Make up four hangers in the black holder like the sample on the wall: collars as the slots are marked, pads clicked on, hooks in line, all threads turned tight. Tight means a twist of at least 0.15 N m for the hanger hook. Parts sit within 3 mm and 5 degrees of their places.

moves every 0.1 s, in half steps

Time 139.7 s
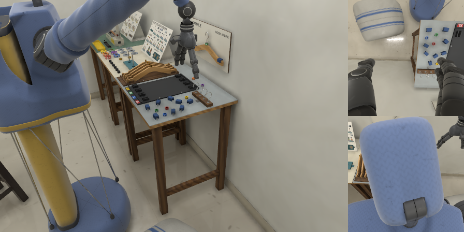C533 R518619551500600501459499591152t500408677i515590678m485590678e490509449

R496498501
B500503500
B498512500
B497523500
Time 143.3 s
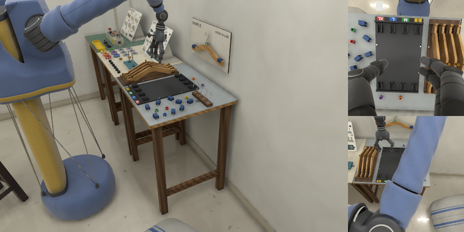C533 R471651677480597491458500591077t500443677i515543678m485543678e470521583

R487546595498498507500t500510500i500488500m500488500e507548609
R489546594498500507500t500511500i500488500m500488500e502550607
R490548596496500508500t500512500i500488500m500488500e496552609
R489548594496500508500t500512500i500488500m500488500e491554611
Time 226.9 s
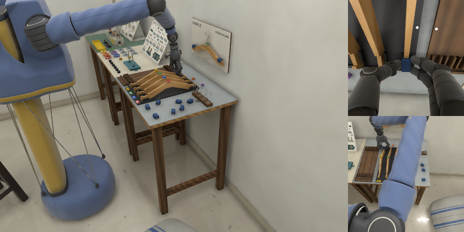C533 R505690708510599506456499590018t500479676i515520678m485520678e477555608

R496502499498500507500
R499506503494500513500
R499510504494500513500
R499512504495500510500
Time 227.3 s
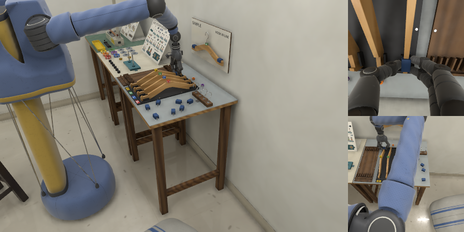C533 R505691708501600503457498590018t500479676i515520677m485520678e476558610

R499516503
R501520502
R498520501
hold
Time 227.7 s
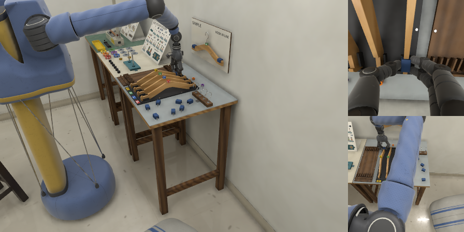C533 R506692708500600502456498590018t500479676i515519677m485519677e476559612

R499512503
R499506503e497502511
R498502501e498498507
R498498501e499502504
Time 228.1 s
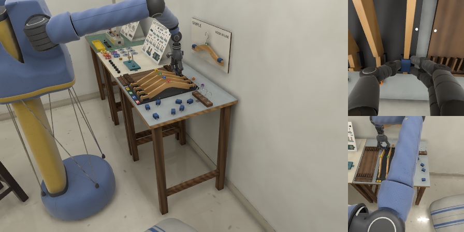C533 R506692708500600502456498590018t500479676i515519677m485519677e476558613

R496496501e501506502
hold
R496498501
hold
Rt500515495i500489497m500489497
Rt500505499i500496499m500496499
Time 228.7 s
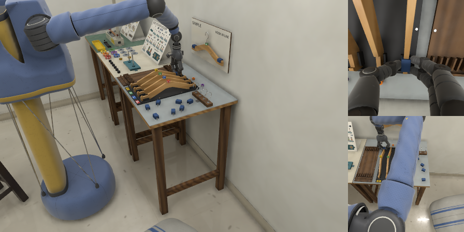C533 R506692708500600502456498590018t500479676i515520677m485519678e476557612

Rt500499500i500501500m500501500
Rt500498500i500502500m500502500
Rt500497500i500503500m500503500
Ri500503500m500503500
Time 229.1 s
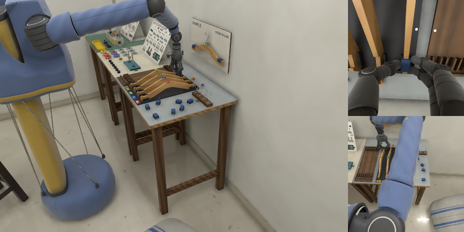C533 R506692708500600502456498590024t500475676i515522678m485522678e476557612

Rt500498500i500503500
Rm500503500
Rt500499500i500502500
Rt500499500i500502500m500502500
R498492501t500499500
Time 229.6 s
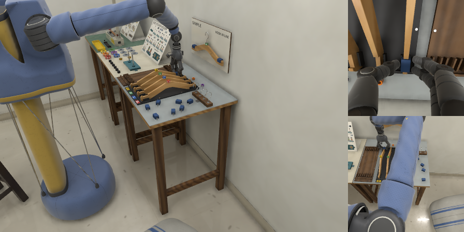C533 R506692708500600502456498590030t500473676i515526678m485526678e476557612

R498470501t500499500m500501500
R497446497
R497440472500508500500
R497450442498516501500
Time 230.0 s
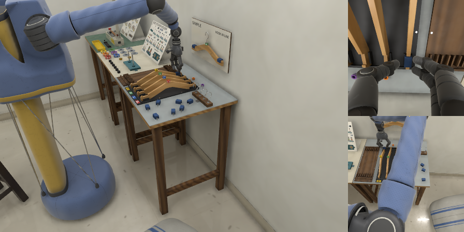C533 R505682704500600502460498592031t500472676i515526678m485526678e476552608

R499466414498522501500e514482422
R498478399498526501500e514486409
R498486393498528501500e513494401
R498486393498528501500e511500399
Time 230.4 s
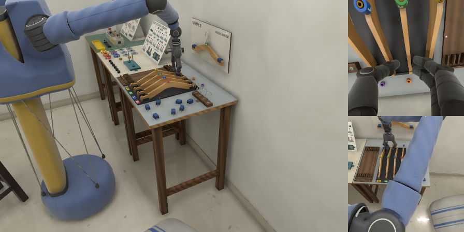C533 R506678682501600501478499598031t500472676i515526678m485526678e479548587

R496486394499530503500e506498399
R497488391499530503500e502498398
R497488391498528501500e498500399
R496488394498528501500e494504401
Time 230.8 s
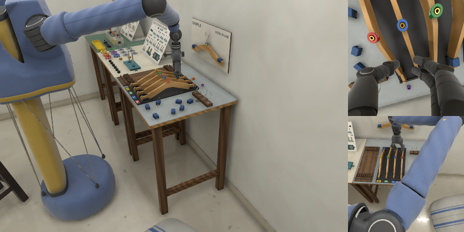C533 R505675659501600501500499600031t500472676i515526678m485526678e479547564

R498486393498528501500e490504402
R498488393498528501500e486504401
R496488394498528501500e482504403
R496490394499530503500e479506406
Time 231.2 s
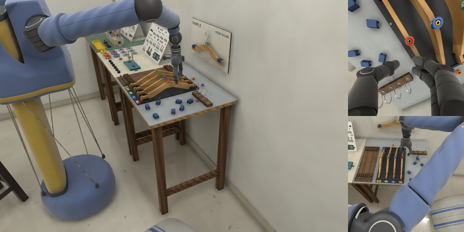C533 R505673635501600501521499598031t500472676i515526678m485526678e475547542

R499498395499530503500
R497514402498526501500
R497540421498520501500
R498560444498514501500e495536466
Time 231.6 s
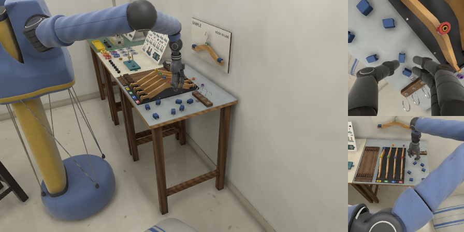C533 R505679616500600501538499592031t500472676i515526678m485526678e471551523

R498562469498508501500
R499546490499504498500
R495526497
hold
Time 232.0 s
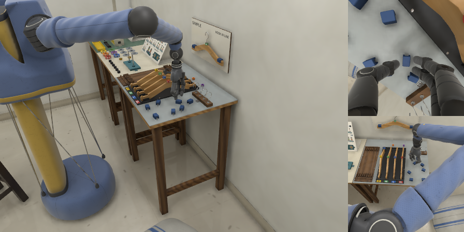C533 R505689613500600500541500591031t500472676i515526678m485526678e471556521

R496496501500500500500
hold
R499498503
R503510501
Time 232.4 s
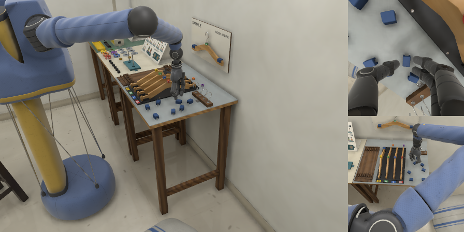C533 R505689613500600500541500591031t500472676i515526678m485526678e471556521

R506524500
R504532499
R500530500
R498526501
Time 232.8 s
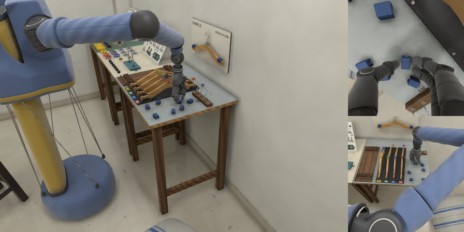C533 R506696613500600500541500591031t500472676i515526678m485526678e472560523

R496522501e504512505
hold
R498500501
hold
hold
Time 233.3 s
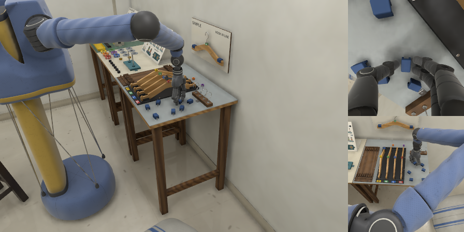C533 R506698613500600500541500591031t500472676i515526678m485526678e473561524

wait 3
R498496501m500501500
hold
hold
Rt500504500i500497500m500496500
Rt500505500i500496500m500495500
Rt500505500i500496500m500495500
Rt500505500i500496500m500495500
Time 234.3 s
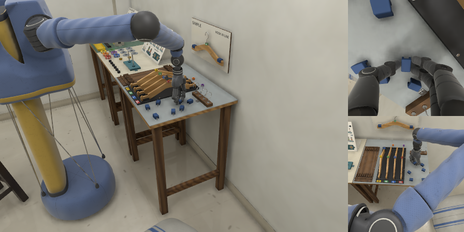C533 R506698613500600500541500591023t500477676i515523678m485523678e473561523

Rt500505500i500496500m500495500
Rt500501500i500500501m500499500
Rt500507497i500495498m500495498
Rt500514494i500489496m500489496
